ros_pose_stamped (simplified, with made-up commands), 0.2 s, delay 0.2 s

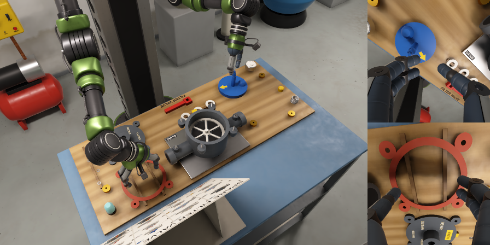R 598 -270 68, 0 0 -100, 0 -100 0, 90, tips 0 -54 146, 12 53 147, -12 53 147. L 430 228 166, 0 0 -100, 60 -80 0, 28, tips 0 23 145, 12 -22 146, -12 -22 146. Base. Camera 1060 -338 903, -54 28 -79, 52 86 -5
right_pose: {position: {x: 0.5979, y: -0.2700, z: 0.0678}, orientation: {x: 1.000, y: 0.002, z: -0.002, w: 0.001}}
right_gripper: {position: 0.0901}
right_thumb: {thumb_x: 0.0000, thumb_y: -0.0545, thumb_z: 0.1455}
right_index: {index_x: 0.0115, index_y: 0.0527, index_z: 0.1470}
right_middle: {middle_x: -0.0115, middle_y: 0.0527, middle_z: 0.1470}
left_pose: {position: {x: 0.4300, y: 0.2282, z: 0.1656}, orientation: {x: -0.950, y: -0.313, z: 0.001, w: 0.000}}
left_gripper: {position: 0.0277}
left_thumb: {thumb_x: 0.0000, thumb_y: 0.0231, thumb_z: 0.1455}
left_index: {index_x: 0.0115, index_y: -0.0216, index_z: 0.1464}
left_middle: {middle_x: -0.0115, middle_y: -0.0218, middle_z: 0.1464}
base: {forward: 0.0000, left: 0.0000, turn_left: 0.000}

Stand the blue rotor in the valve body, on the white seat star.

right_pose: {position: {x: 0.5981, y: -0.2702, z: 0.0677}, orientation: {x: 1.000, y: 0.002, z: -0.002, w: 0.001}}
right_gripper: {position: 0.0907}
right_thumb: {thumb_x: 0.0000, thumb_y: -0.0547, thumb_z: 0.1455}
right_index: {index_x: 0.0115, index_y: 0.0529, index_z: 0.1466}
right_middle: {middle_x: -0.0115, middle_y: 0.0529, middle_z: 0.1466}
left_pose: {position: {x: 0.4076, y: 0.2592, z: 0.1240}, orientation: {x: -0.926, y: -0.378, z: 0.000, w: -0.003}}
left_gripper: {position: 0.0279}
left_thumb: {thumb_x: 0.0000, thumb_y: 0.0234, thumb_z: 0.1456}
left_index: {index_x: 0.0115, index_y: -0.0211, index_z: 0.1464}
left_middle: {middle_x: -0.0115, middle_y: -0.0219, middle_z: 0.1463}
base: {forward: 0.0001, left: 0.0001, turn_left: 0.000}
